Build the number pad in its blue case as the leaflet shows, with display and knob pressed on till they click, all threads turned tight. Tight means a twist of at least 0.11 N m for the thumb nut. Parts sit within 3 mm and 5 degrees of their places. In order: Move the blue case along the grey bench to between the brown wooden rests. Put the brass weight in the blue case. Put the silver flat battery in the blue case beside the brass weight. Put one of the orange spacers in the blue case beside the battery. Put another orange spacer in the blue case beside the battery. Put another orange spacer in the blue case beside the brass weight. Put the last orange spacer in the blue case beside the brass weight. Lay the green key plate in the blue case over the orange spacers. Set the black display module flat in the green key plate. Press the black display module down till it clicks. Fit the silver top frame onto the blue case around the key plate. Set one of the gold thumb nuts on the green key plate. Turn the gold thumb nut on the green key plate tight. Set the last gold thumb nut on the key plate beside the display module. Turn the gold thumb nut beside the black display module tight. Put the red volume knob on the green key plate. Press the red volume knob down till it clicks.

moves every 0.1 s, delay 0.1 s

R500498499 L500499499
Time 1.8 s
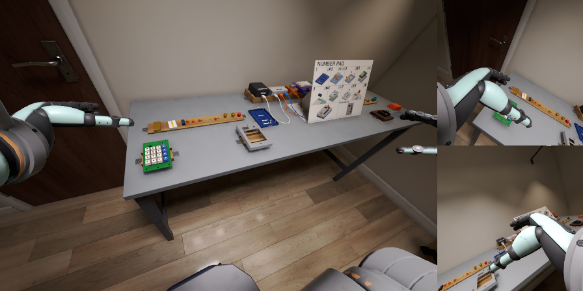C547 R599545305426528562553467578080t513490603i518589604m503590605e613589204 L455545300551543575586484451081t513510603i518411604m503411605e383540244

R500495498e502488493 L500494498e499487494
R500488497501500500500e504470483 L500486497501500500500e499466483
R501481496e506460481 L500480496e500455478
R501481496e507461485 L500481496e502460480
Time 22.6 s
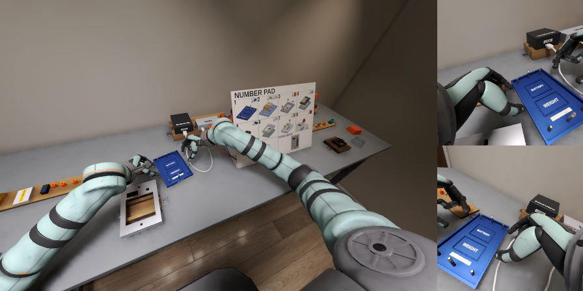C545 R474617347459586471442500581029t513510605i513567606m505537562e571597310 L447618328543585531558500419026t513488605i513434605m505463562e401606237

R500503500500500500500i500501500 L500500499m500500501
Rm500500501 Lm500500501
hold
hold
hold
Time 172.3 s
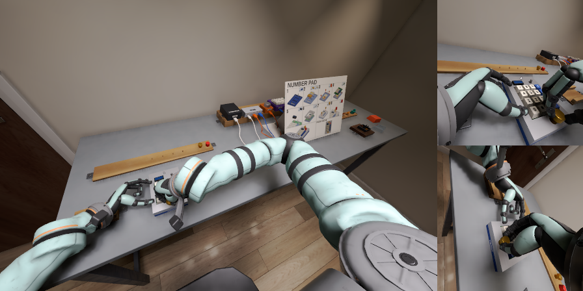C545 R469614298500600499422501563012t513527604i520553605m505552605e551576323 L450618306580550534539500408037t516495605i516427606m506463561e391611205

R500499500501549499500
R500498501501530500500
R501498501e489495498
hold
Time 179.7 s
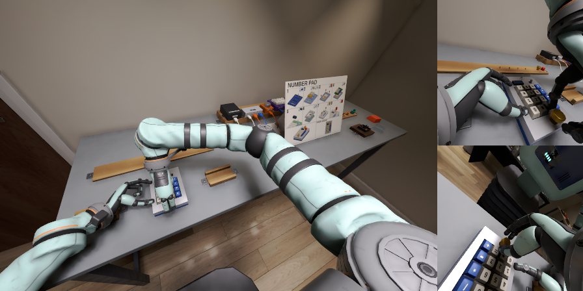C545 R470614298500600499532499405023t512522605i520557605m506557606e531570321 L451618306580549534539500408037t516495605i516427606m506463561e391611205

R502499500
hold
hold
Rt500505500i500495500m500494500
R501499499500502500500
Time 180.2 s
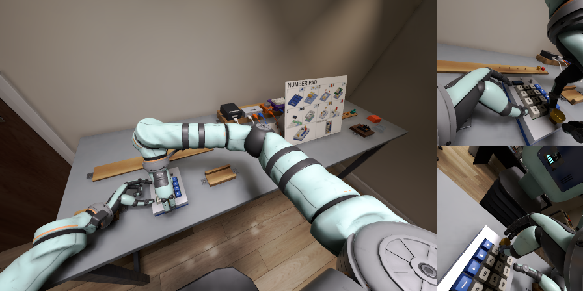C545 R470614298500600500531500405022t512522605i520557605m506557606e531570321 L451618306580550534539500408037t516495605i516427606m506463561e391611205

R501499499500503500500t500505500i500495500
R501499500500505500500t501506498i500498499m500498498
R501499500500513500500t501513495i499496498m499496497
R501499499500524500500t502519493i499493497m499492496
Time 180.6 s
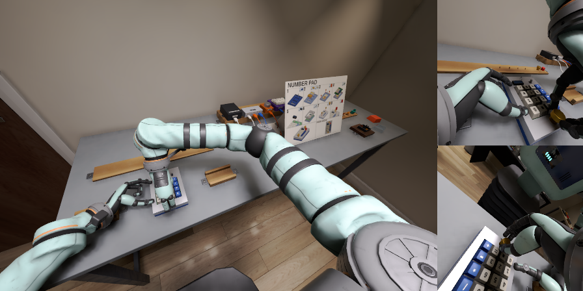C545 R470614298500600500524500403014t513526605i520552605m506553605e534571322 L451618306580549534539500408037t516495605i516427606m506463561e391611205

R501499499500537500500m499491496
R501498498500547500500t501512496i500497499m500493497
R501498498500551500500
R500498499500552500500t501514495i499497499m500492497
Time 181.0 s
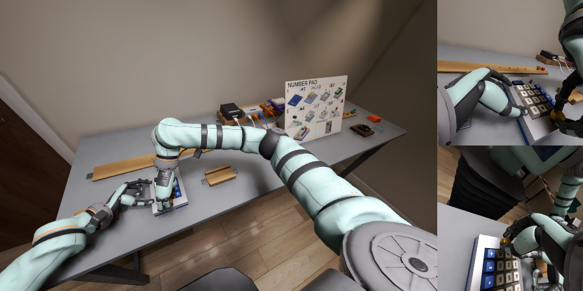C545 R470614297501600500465501406011t513527604i520550604m505553605e549574323 L450618305580550534539500408037t516495605i516427606m506463561e391610204

R500499499500552500500t501516495i499496499m500491497
R500499499500552501500t501517494i499494498m499490496e529500498
R500499500500552501500
R500499500500552500500e508500498
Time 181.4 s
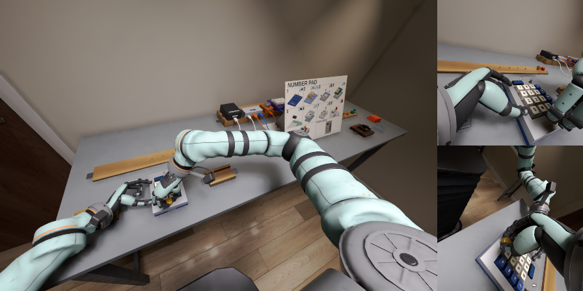C545 R470614297501600500409501460011t513528604i520550604m505554605e561574323 L450618306580550534539500408037t516495605i516426606m506463561e391610205

R499499500500552500500
R499499500501552500500
R500499501501553500500
R500499501500553500500
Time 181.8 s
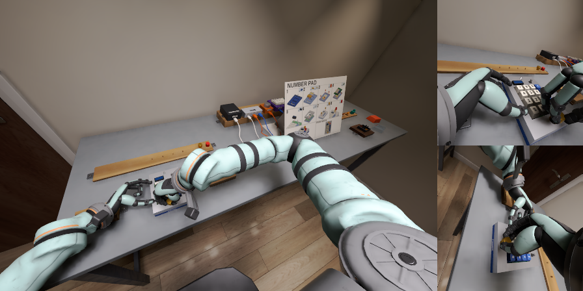C545 R469614297501600500404501527010t513529604i520550604m504554605e558575323 L450618306580550534539500408037t516495605i516426606m506463561e391611205

R500499501500553500500
R500498502501549500500
R500498502501531500500t499512495i498495498m501490496
R501498501t499510497i499497499m501492497
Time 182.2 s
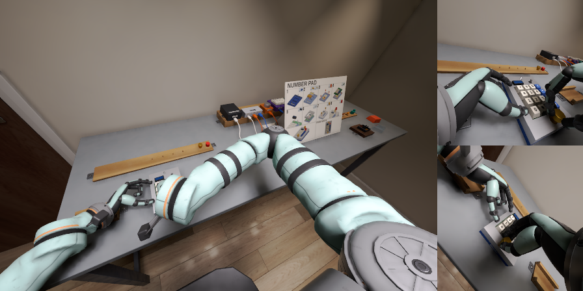C545 R469614297500600500455500589010t513529604i520550604m504554605e537568323 L451618306580549534539500408037t517495605i516427606m506463561e391611205

R502498501500502500500t500513496i499497499m500492497
Rt501515495i499495499m499491497
Rt500512496i499496499m499493497
R501499500500496500500t500504499i500499500m500497499
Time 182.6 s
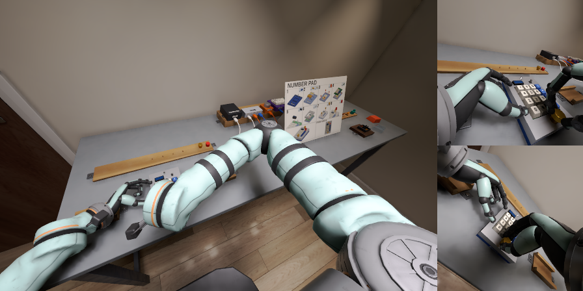C545 R469614297500600500459500591011t513528604i520550604m505554605e536568323 L451618306580549534539500408037t517495605i516427606m506463561e391611205

R501499500500490500500t500499500i500501500m501500500
R502498500499480500500t500498500i500502500m501501500
R502499500499470500500t500498500i500502500m501502500
R502499500499461500500t500498500i500502500m500503500
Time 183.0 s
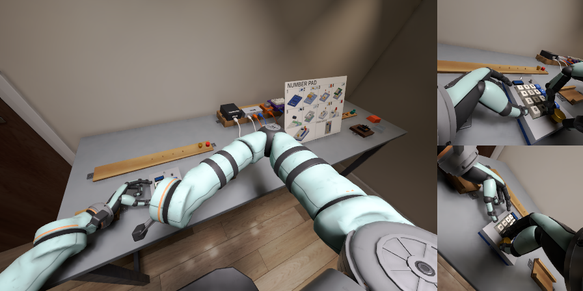C545 R469614297501600500439501580015t513526604i520552605m506555606e545574323 L450618306580549534539500408037t516495605i516427606m506463561e391611205

R501499500499453501500t500498500i500502500
R501499500500449501500i500502500
R501499500500449501500t500498500m500500499
R501498500499449501500t500498500i500502500
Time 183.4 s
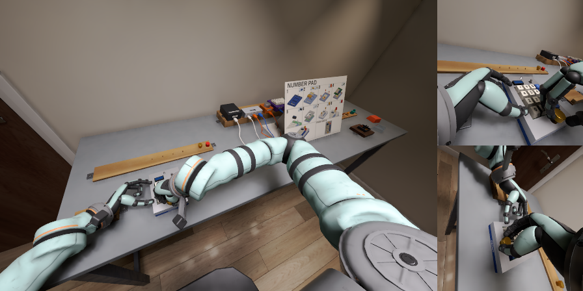C545 R469614297502600500402502521019t513524604i520554605m506558606e560575322 L450618306580550534539500408037t516495605i516427606m506463561e391611205

R501498501499449501500e505497500
R501498501499449501500i500502500
R501498500498450501500t500499500
R500499500499449501500i500501501m500500501
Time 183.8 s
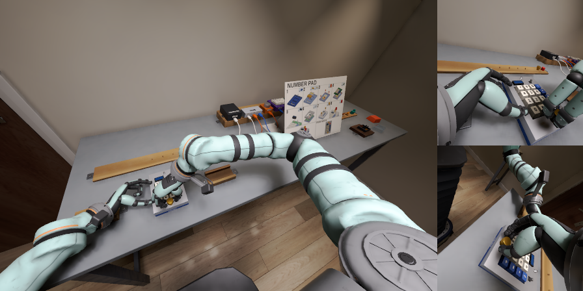C545 R470614298501600500415501447022t513522604i520556605m506557605e558574323 L450618306580550534539500408037t516495605i516427606m506463561e391611205

R500499500500449500500
R501498500500449500500
R501498500499449500500
R501499500500449500500
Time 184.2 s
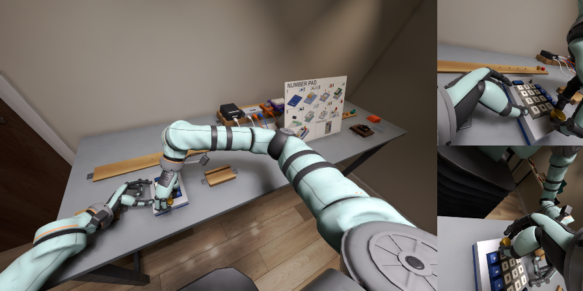C545 R470614298500600500477500403022t513522604i520557606m506557606e542572323 L450618306580550534539500408037t516495605i516427606m506463561e391611205

R501499501500453500500
R500498501500471500500
R501499500501490500500
hold
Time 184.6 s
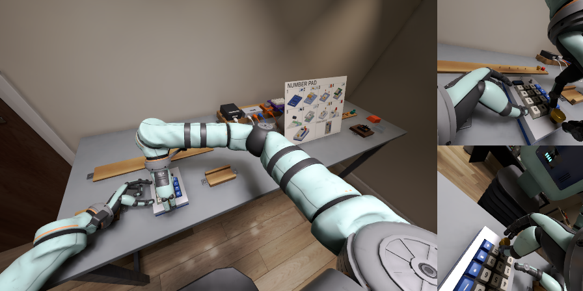C545 R470614298500600499531499405022t513522604i520557606m506557606e532569322 L451618306580549534539500408037t516495605i516427606m506463561e391611205

hold
hold
hold
Rt500504501i500494500m500494500
R500498500500502500500
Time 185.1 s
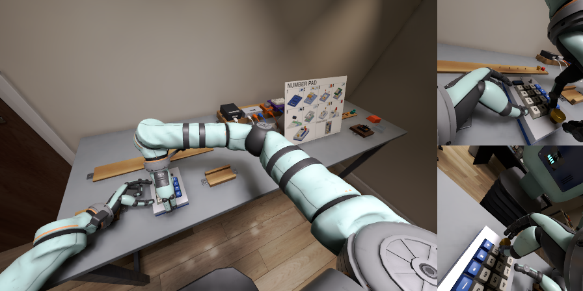C545 R470614298500600500532500405022t513522604i520557606m506557606e532569322 L450618306580549534539500408037t516495605i516427606m506463561e391611205

R500498500500503500500t500505500
R501499500500505500500t500504499i500498499m499498499
R501499499500513500500m499497499
R501499499500524500500t500503499
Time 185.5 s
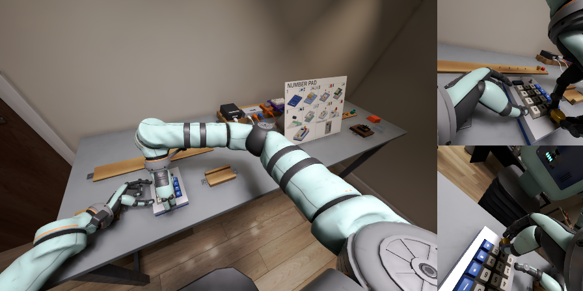C545 R470614298500600500527500404014t513525605i520551605m506554606e532569322 L450618306580549534539500408037t516495605i516427606m506463561e391611205

R501499499500537500500t501504499m500497499
R501499499500547500500t502511497i499496499m500494497e538514502
R501499499500551500500t502518494i499493498m500491496
R501499499500552500500t503521492i498491497m499489495
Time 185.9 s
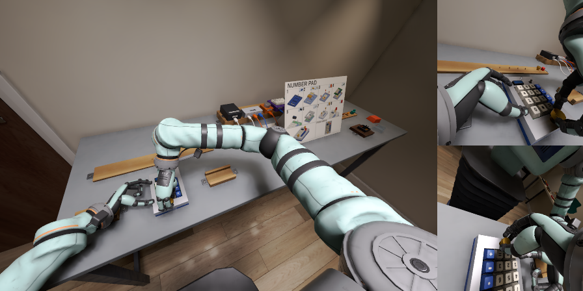C545 R470614298501600500465501406012t512526604i520550605m506553606e549574323 L450618306580549534539500408037t516495605i516427606m506463561e391611205

R500499499500553500500
R500499500500553500500t505519493m499488495e529498499
R500499500500552501500
R499499500501552501500t506517494i499494498
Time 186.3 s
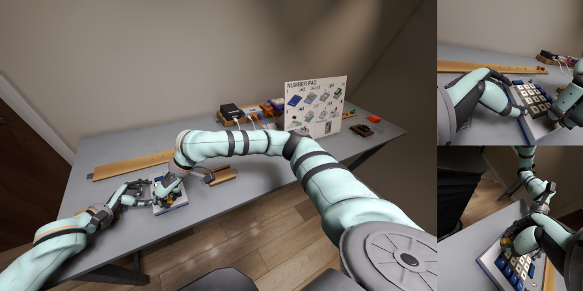C545 R470614297502600500409501459010t510528604i520548604m505554606e562573323 L450618306580550534539500408037t516495605i516426606m506463561e391611205

R499499501501552500500t506515495i499496499m499489496e496503499
R499499502500553500500t506514496i499497499m499490496
R500499503501554500500t504511497i500499500
R500499503501554499500t501507498i500502501m499491497
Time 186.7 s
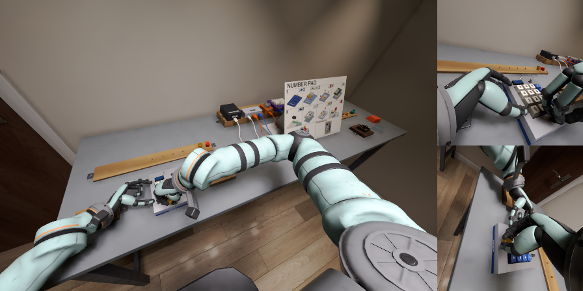C545 R469614297501600498407501536006t515531603i519545603m506555606e555574324 L450618306580549534539500408037t516495605i516426606m506463561e391611205

R500500503501553499500t498502499i501504501m499492497
R501499502502549499500t498500500m500494498
R502498501503530499500t498498500m500495498
R502498501502511499500
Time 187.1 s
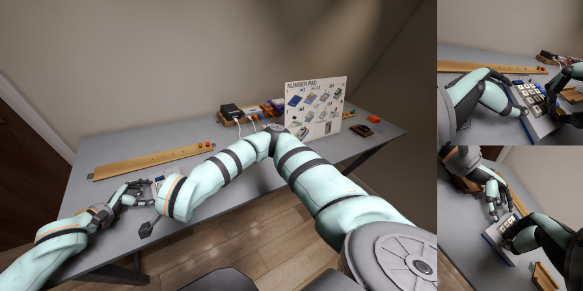C545 R469614298500600498451501587006t515533603i520548604m506555606e540569324 L451618306580549534539500408037t517495605i516428606m506463561e391611205

Rt499501500 Li499498500m500500501
R503499500t500505499i500498500m499493498 Li498498500
Rt501510497i499496499m499491497
Li496498499
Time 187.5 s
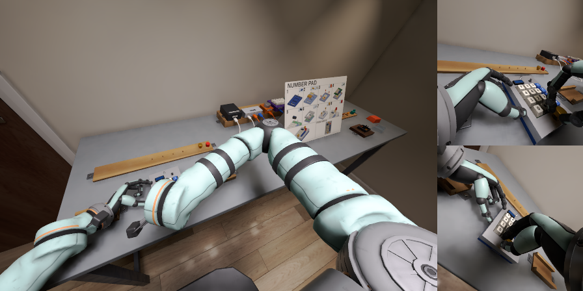C545 R469614298500600500460500591007t514532603i520548604m506555606e537567323 L450618306580550534539501408037t513495605i517428606m506463562e391611204

Rt500506498 Li496497499
Rt498501499i500501500m500493497 Li495497499
Rt498498501m500494498
Rt498497501i501502501 Li494496499
Rt498496501m499495498 Li494496499
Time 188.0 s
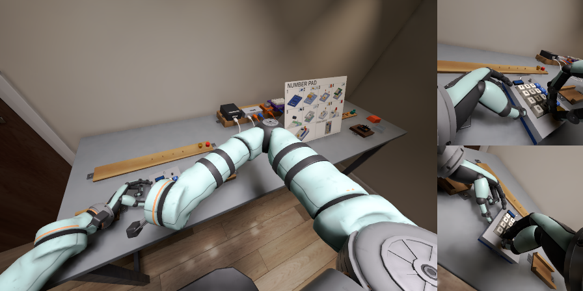C545 R469614298500600500460500591003t515534603i519547604m506554606e537567323 L451618306580549534539501408037t513495605i516428606m506463562e391611205

Ri500502501 Li493496499
Rt498496501m499496498 Li493496499
Li492496499
Rm500496499
Rt499499500 Li492497499
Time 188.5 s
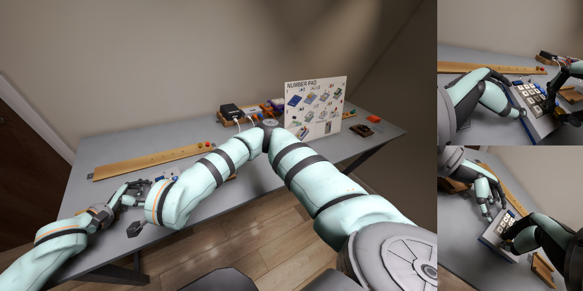C545 R469614298500600500460500591009t514530604i519549605m506555607e537567323 L451618306580549534538501408037t513495605i513427605m506463562e391611205

Rt499499500i501501500
hold
Li492496498
Rt499500500
Rt500502500i500499500m500494498
hold
hold
Rm499495498
Rt499500500
Ri500501500
Rt499499500
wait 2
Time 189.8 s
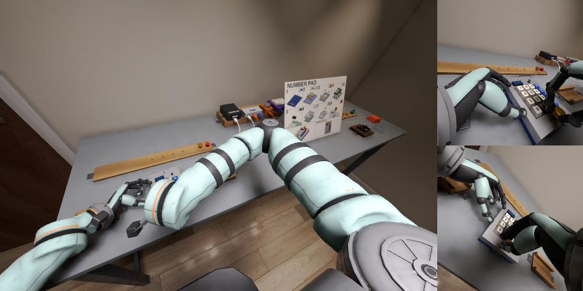C545 R469614298500600500460500591010t513529604i520550605m506555607e536567324 L451618306580549534538502408037t513495605i513427605m506463562e391611205

Rm500496499
Li493496499
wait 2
R501499499t500499500 L499503500t500503500i492493499
Rt500497500i500502500m499498498 L499502500i492492499
Rt500494500i500507500m499501498 L499500500i492491498
R501498499500499499500t500492500i500509500m500504498 L499498500i493491497
R501490499500498499500t500493500 L499492500i494490497
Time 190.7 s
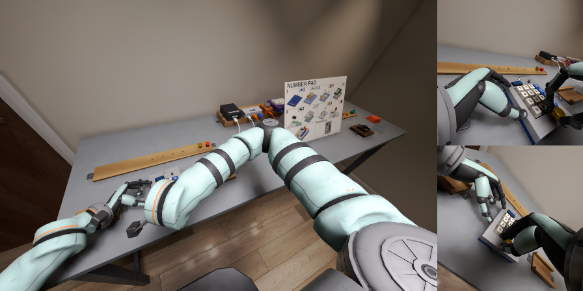C545 R469614298500600500459500591017t513525604i520553605m505556606e536566324 L451617306580550534538501408040t512497605i510426606m506463562e391610205

R500482500500495500500m500503499 L500488500499498500500
R501485500500485500500m500501500 L505492499499494500500i501502500
R503492499500476500500 L508499498499491500500i503506501
R504497499500472500500 L507502499500493500500
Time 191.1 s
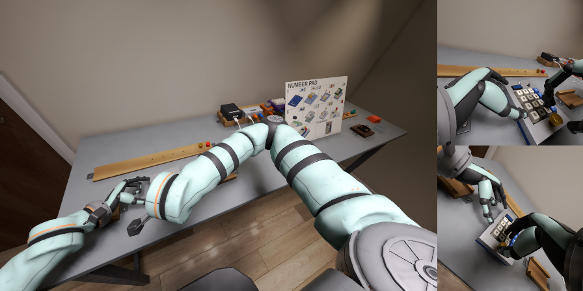C545 R469609298501600500449501586026t513520604i520559605m506559605e540565324 L451614306579550536542500409045t513498605i509417604m506463562e393612205

R503499501500471500500 L504504499i503503501
R502500501500471500500e529520496 L501503499
R501500500500471500500 L500502500i501501500
R501500500500471500500 L500502500
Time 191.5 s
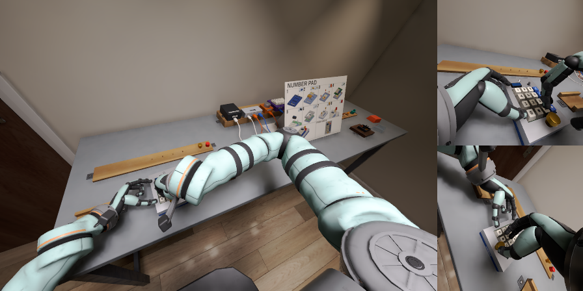C545 R470608298501600499415501552026t513520604i520559605m506559605e555575323 L452616306576550541548500412043t513498605i513422606m506463562e397616204

R502499500500471501500 L501502499
R503499500500471501500 L501503499
R502499500500471500500 L501503499
R502500500500471500500 L500503499
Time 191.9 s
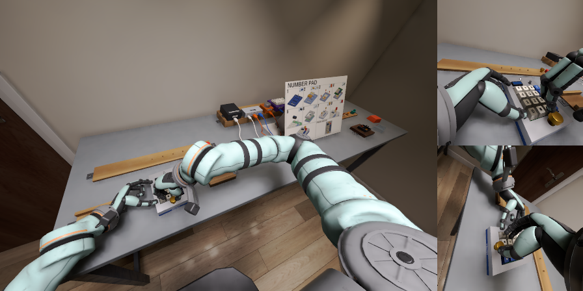C545 R471609298501600500401501511026t513520604i520559605m506559605e562576322 L452617306576550541548500412042t513498605i513423605m506463562e398617203

R501500500500471500500 L500504499
R502500501500471500500e498504499
R502499501500471500500 L501503500t496501499i497501500
R501499500500471500500 Lt495501499i497501500
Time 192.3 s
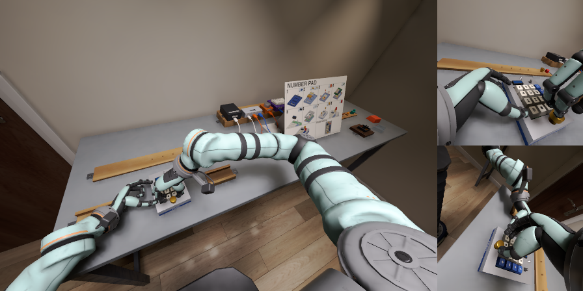C545 R471609299501600500406501467026t513520604i520559605m506559605e562577322 L452618306576550541548500412042t516498605i515423605m506463562e398617203

R501500500500471500500
R502500501500472500500 Lt494501500i496501500
R502499500500475500500 Lt493501500
R501499500500481500500
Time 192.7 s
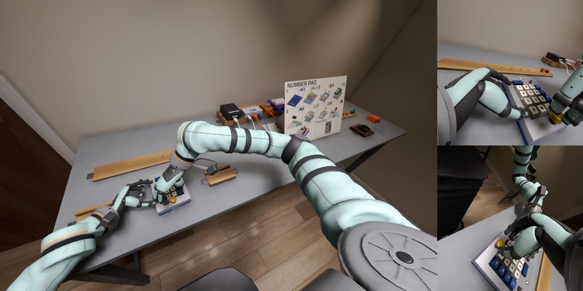C545 R472609299501600500428500431027t513520604i520559605m506559605e557577322 L452618306576550542548500412043t516498604i515423606m506463562e398617203

R500499500500488500500 Lt492500500i495501500
R501499500500494500500 Lt492500499
R501499500500497500500 Li495501499
Lt494500499i496500499
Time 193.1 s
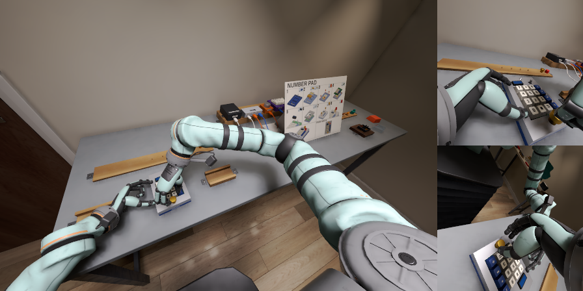C545 R472609299501600500440500420027t513520604i520559605m506559605e554576323 L452618306576549542548501412042t515498605i514423606m506463562e398617203

Lt497499500i498501500
Lt498499500i499502500m500500499
hold
hold
R501499500501499500500
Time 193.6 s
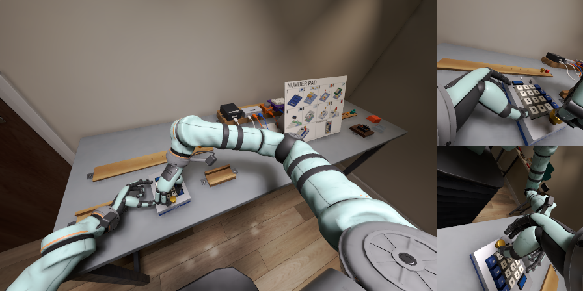C545 R472609299501600500441500420027t513520604i520559605m506559605e554576323 L452618306576549542548501412043t516498604i515423605m506463562e398617203

hold
R500500499500500500500
R500505500
R500510501
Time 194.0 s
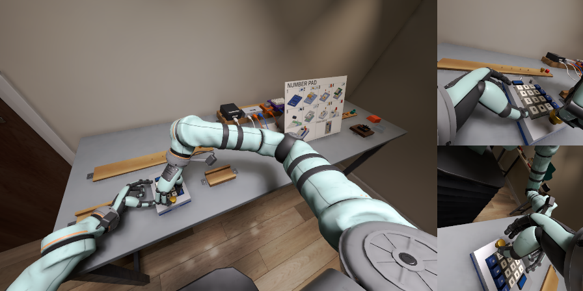C545 R472609299501600500441501419027t513520604i520559605m506559605e554576323 L452618306576550542548500412043t516498604i515423605m506463561e398617203

R500509500
R500507500500500501500
R500504500
R500502500
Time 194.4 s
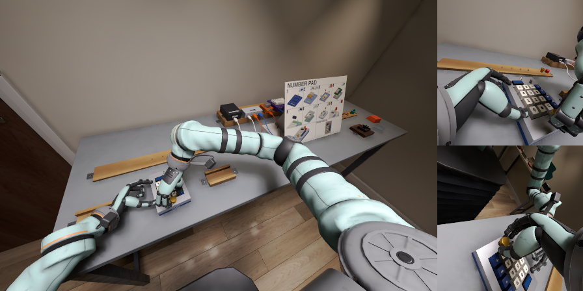C545 R472614300500600500441500419027t513520604i520559605m506559605e555579322 L452618306576550542548500412043t516498604i515423605m506463561e398617203

hold
hold
hold
R501499499500496500500t500501500
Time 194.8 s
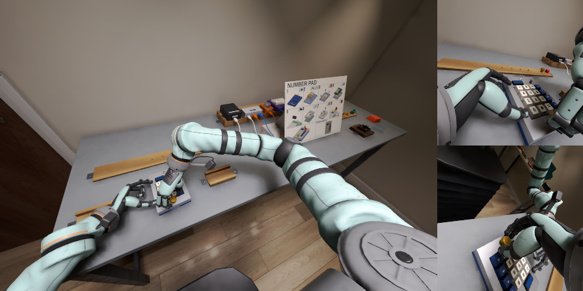C545 R471615300500600500441500419027t513520604i520559605m506559605e555580321 L452618306576550542548500412043t516498604i515423605m506463561e398617203

R501499499500490499500t501508499i499497500m500497500
R501500500500480499500t500502500i499500500m500499500
R501500499500473500500t501508498i499496499m500496499
R501499499500476500500t499498500i501500500m500499500
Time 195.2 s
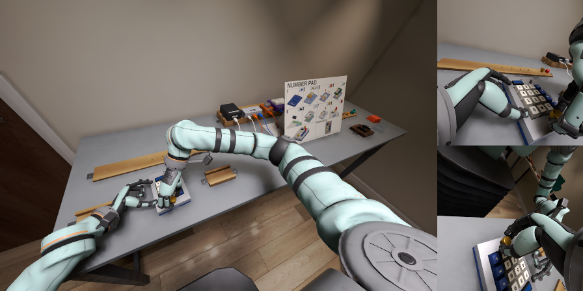C545 R472615299501600500466500406020t513524604i519557605m506557605e548578322 L452618306576550542548500412043t516498604i515423605m506463561e398617203

R501499500500483500500t499497501
R501499499500492500500m500501501
R501498499500498500500
R501499500
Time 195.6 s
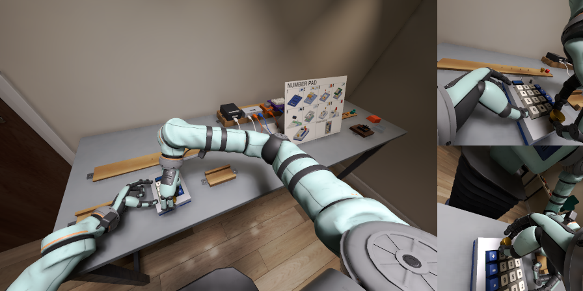C545 R472615299501600500481500402023t512522605i520557605m506557605e545577322 L452618306576550542548500412043t516498604i515423605m506463561e398617203

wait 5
Rt500501500m500499500
Rt500506500i500496501m500495500
R501499500500502500500
R501499499500503500500i500495500m500495500
R501499499500505500500t501503499i499498499m500498499
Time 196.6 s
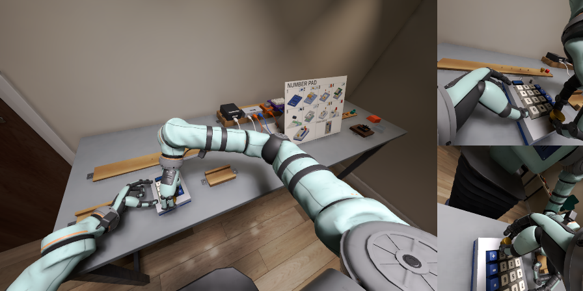C545 R472615299501600500479500402016t512525605i520554606m506554606e546577322 L452618306576550542548500412043t516498604i515423605m506463561e398617203

R501499500500513500500t501511496i499496498m499495497
R501499500500523500500t502518493i498494497m499492496e518509498
R501499499500534500500t502518493i499493498m499490496
R500499498501542500500t503518493i499494498m500489495
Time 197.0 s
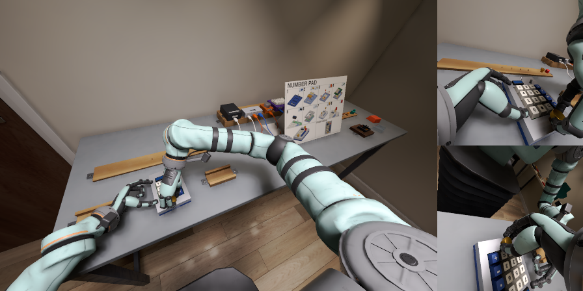C545 R472615299501600500460501408012t512527604i520551604m505554605e550579322 L452618306576549542548500412043t516498604i515423605m506463561e398617203

R500499499501545500500t503511497i500498500m500491497
R500499499500546501500t505511497e525503496
R499499500500546501500t507514496i499499500m499489496
R499500501500546500500t506515495i499498499m498488495e509503498
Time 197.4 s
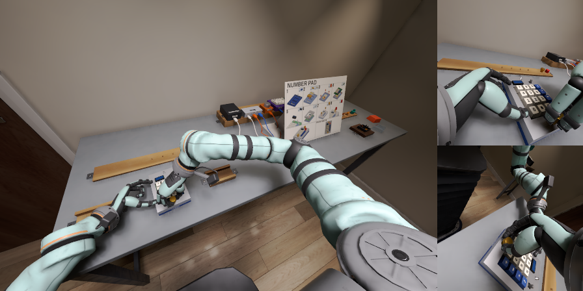C545 R472615299501600500408501461011t511528604i520549604m506555606e564580321 L452618306576550542548500412042t516498604i515422605m506463561e398617203

R499500501501547500500t505513496
R499500502501547500500t503513495i500497499m498487494
R500499503501547500500t501514494m499486493e481504500
R501499504501544500500t499512495
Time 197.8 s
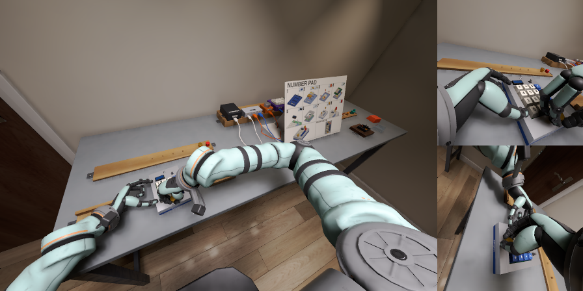C545 R471615298501600499404501529005t516533603i519546603m505554605e560582321 L452618306576549542548500412042t516498604i516422605m506463561e398617204

R501499503501527500500t499512495i499497499m500489496
Rt499508497
R502498500501502499500
Rt499505498
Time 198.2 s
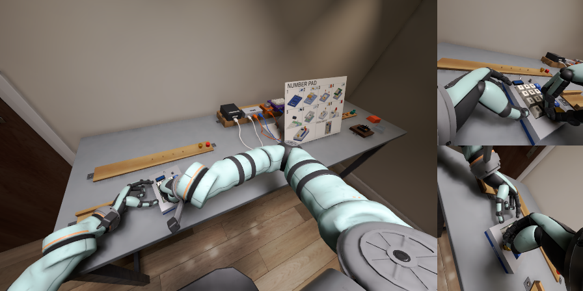C545 R471615299500600499419500559000t515540600i519547604m505550604e555582321 L453618306576549542548500412041t515498604i516425606m506463561e398617203

Rt499501500i500497500m500494498 Lt498501500i498498500m500500501
Rt499498501i500499500m500496499
Rt499496502i501500500m500497499 Li497497500
Rt499495502m499497499
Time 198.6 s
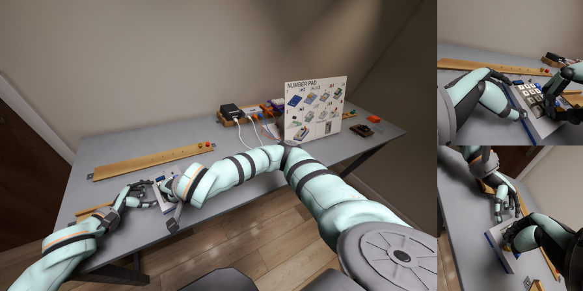C545 R471615299500600500419500559000t515539601i519547604m506550605e555582321 L452618306576550542548501412041t512498604i517425606m506463562e398617203

Rt499495502i500501501m499498500 Li496496499
Rt499495502i500501501 Li495496499
Ri500501501m500498500 Lt501500500
Rt499497501i500501500m500498499 Li494496498
hold
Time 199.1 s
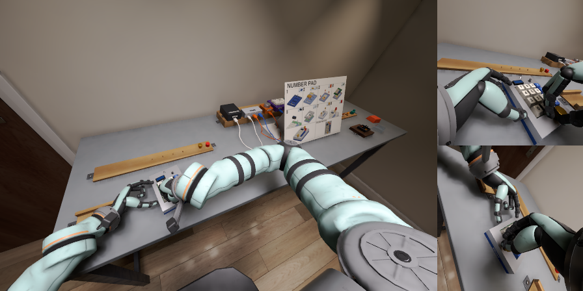C545 R471615299500600500419500559004t514533604i520549605m505550606e555582321 L452618306576549542547501412042t512498604i516424606m506463562e398617203

Rt499498500 Li493496498
Rm500499499 Li493497499
Li493498499
Li492498499
Rm500498500
Li492498499
Li492497499
Rt500499500i500501500
Li492497499
